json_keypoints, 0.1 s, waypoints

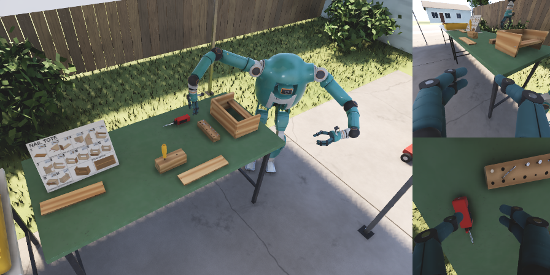R 383 -670 140, 6 0 -100, 85 52 5, 65, tips 0 -41 146, 12 40 146, -12 41 147. L 552 189 126, 12 -96 -25, -99 -11 -4, 49, tips 0 34 146, 12 -33 146, -12 -33 146. Base. Camera 1965 -497 1359, -73 -3 -68, -9 100 5
{"right": {"points": [375.9, -670.1, 259.4, 346.3, -692.3, 137.6, 418.8, -648.2, 141.5], "thumb": [0.0, -41.5, 145.6], "index": [11.5, 40.4, 146.4], "middle": [-11.5, 40.7, 147.0]}, "left": {"points": [537.4, 304.3, 156.2, 517.3, 185.1, 125.0, 586.1, 192.9, 127.6], "thumb": [0.0, 33.8, 145.5], "index": [11.5, -32.7, 146.4], "middle": [-11.5, -32.7, 146.1]}, "base": [0.0, 0.0, 0.000]}

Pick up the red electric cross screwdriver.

{"right": {"points": [361.2, -739.9, 217.3, 336.7, -775.2, 97.4, 406.4, -726.3, 99.1], "thumb": [0.0, -42.1, 145.6], "index": [11.5, 40.6, 146.5], "middle": [-11.5, 41.1, 147.0]}, "left": {"points": [538.7, 303.5, 156.3, 517.0, 184.5, 124.9, 586.5, 191.7, 127.4], "thumb": [0.0, 33.5, 145.5], "index": [11.5, -33.6, 146.4], "middle": [-11.5, -33.0, 146.1]}}
